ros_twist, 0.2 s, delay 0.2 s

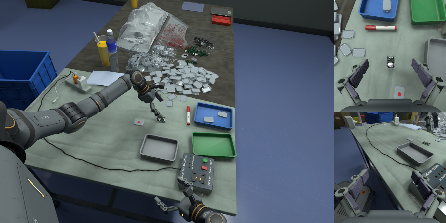R 459 45 76, -16 91 -38, 98 18 0, 106. L 657 405 91, 47 -33 -82, -57 -82 0, 106. Camera 233 -213 865, 41 55 -73, 84 -55 6

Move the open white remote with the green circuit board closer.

right_twist: {linear: {x: 0.000, y: 0.000, z: 0.000}, angular: {x: 0.00, y: 0.00, z: 0.00}}
right_gripper: {position: 0.106}
left_twist: {linear: {x: -0.004, y: 0.002, z: -0.076}, angular: {x: 0.00, y: 0.00, z: 0.00}}
left_gripper: {position: 0.066}
